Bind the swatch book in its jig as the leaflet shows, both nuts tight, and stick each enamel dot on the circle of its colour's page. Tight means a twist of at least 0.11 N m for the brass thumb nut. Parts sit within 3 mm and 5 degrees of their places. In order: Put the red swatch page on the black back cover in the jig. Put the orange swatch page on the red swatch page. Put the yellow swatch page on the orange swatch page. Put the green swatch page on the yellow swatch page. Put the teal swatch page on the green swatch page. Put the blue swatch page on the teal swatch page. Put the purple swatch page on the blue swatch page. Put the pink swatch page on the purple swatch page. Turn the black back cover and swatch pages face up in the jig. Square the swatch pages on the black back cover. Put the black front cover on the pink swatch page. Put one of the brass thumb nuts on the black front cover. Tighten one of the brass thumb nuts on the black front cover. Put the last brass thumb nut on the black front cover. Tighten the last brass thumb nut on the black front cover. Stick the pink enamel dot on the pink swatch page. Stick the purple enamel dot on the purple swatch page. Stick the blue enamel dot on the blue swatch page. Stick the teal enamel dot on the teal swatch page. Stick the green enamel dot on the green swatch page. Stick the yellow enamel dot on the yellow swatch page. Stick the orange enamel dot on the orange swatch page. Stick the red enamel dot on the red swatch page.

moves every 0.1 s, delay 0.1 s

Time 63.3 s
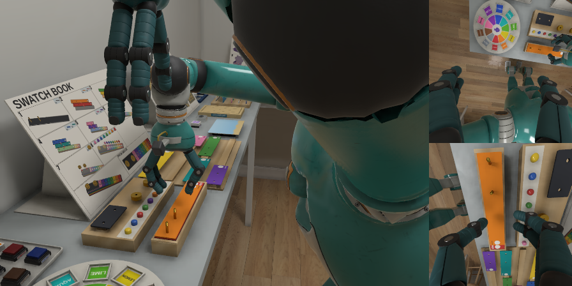C521 R479588415500600502402500518044t500469645i512530646m488530647e485541487 L482523348501600500508500600126t500575645i512426647m488426647e515500292

R486507549
R486507549
R486507549500500500500e525499536
R486507549
R487506549
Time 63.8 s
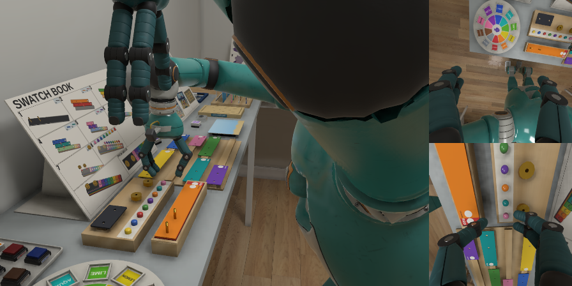C521 R470592442500600501402500519044t500469645i512530646m488530647e497544510 L482523348501600500508500600126t500575645i512426647m488426647e515500292

R487506549500501500500
R486507548
R486506546
R488505542499500500500
R492504531
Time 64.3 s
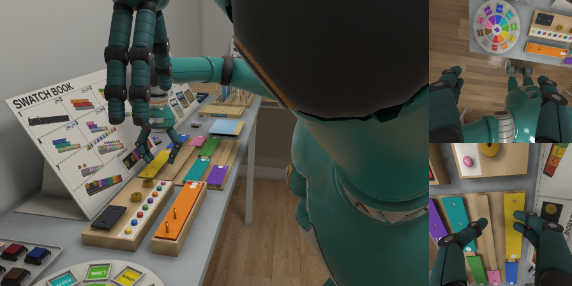C521 R462596469500600501402500520044t500469645i512530646m488530647e510544525 L482523348501600500508500600126t500575645i512426647m488426647e515500292

R495503519
R497502509
hold
R500500500
hold
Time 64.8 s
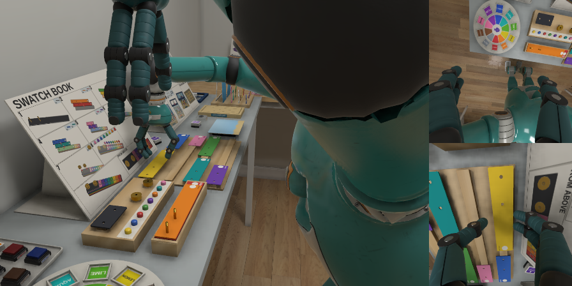C521 R459597478500600500402500519044t500469645i512530646m488530647e514544528 L482523348501600500508500600126t500575645i512426647m488426647e515500292

hold
R498502499
R497505499500499501500
R497506500
R497505500
R498509500
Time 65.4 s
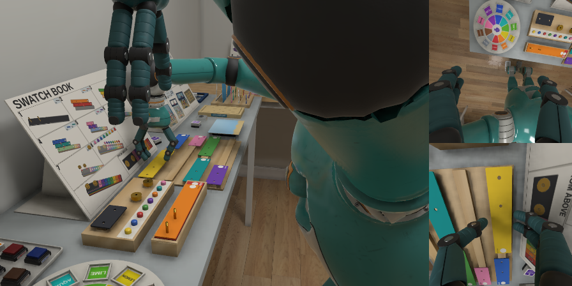C521 R458599478500600500402500519044t500469645i512530646m488530647e514545528 L482523348501600500508500600126t500575645i512426647m488426647e515500292

R500513500
R500512500
R500510500
R500506500
hold
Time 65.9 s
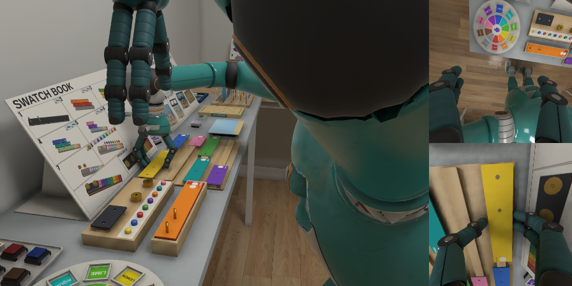C521 R458604478500600500402500519044t500469645i512530646m488530647e514548528 L482523348501600500508500600126t500575645i512426647m488426647e515500292

Rt500504501i500496501m500495500
hold
Ri500495500
Rt500510497i500493498m500493498
Rt500521493i500486496m500485496
Rt500523492i500485495m500485495
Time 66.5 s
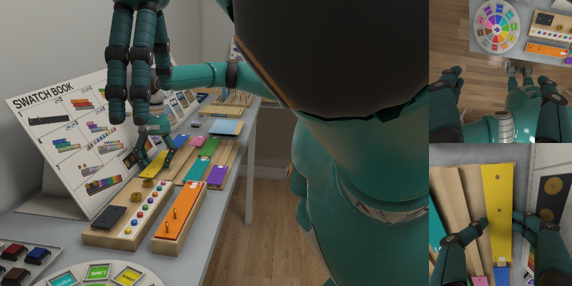C521 R458604478500600500402500519039t500470646i512527647m488527647e514548528 L482523348501600500508500600126t500575645i512426647m488426647e515500292

R500498500t500514495i500490497m500490497
R500492500t500513496
R500487500t500514496e499492499
R500485500t500515496i500489497m500488497e501490500
R500488500t500516495i500488497
